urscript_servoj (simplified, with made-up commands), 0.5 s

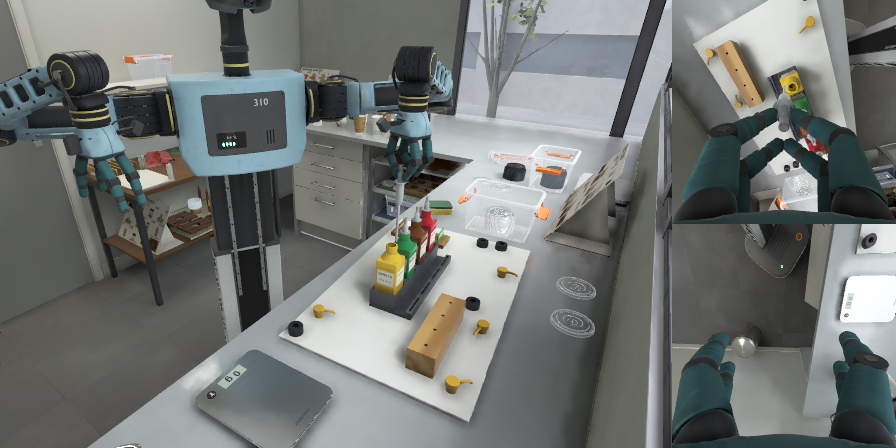R joints 99 93 -70 141 113 -108 18, 280 -301 364, 0 0 -100, 83 56 0, 112, tips 19 -66 131, 19 66 131, -19 66 131, -19 -66 131. L joints 96 73 -74 120 -78 107 -118, 389 287 365, 2 -1 -100, -98 -21 -2, 9, tips 18 12 131, 19 -13 131, -19 -6 128, -19 6 128. Torso joints 881. Base. Camera 1114 -191 667, -82 35 -45, 39 92 0
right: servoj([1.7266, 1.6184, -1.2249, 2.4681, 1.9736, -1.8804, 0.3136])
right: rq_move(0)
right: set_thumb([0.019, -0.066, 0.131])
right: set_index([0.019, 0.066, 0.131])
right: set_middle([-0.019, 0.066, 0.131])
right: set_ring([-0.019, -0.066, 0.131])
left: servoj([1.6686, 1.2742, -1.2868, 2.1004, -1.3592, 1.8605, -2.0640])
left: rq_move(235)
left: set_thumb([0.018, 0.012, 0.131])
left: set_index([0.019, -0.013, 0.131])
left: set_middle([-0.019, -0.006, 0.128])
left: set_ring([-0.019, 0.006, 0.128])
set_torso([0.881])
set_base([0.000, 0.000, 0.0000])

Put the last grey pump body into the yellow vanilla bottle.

right: servoj([1.7268, 1.6186, -1.2245, 2.4695, 1.9730, -1.8804, 0.3144])
left: servoj([1.6422, 1.3364, -1.2833, 2.1715, -1.3472, 1.8479, -2.1172])
left: rq_move(255)
left: set_thumb([0.018, 0.005, 0.128])
left: set_index([0.019, -0.001, 0.126])
left: set_middle([-0.019, -0.002, 0.127])
left: set_ring([-0.019, 0.002, 0.126])
set_base([0.000, 0.000, -0.0002])
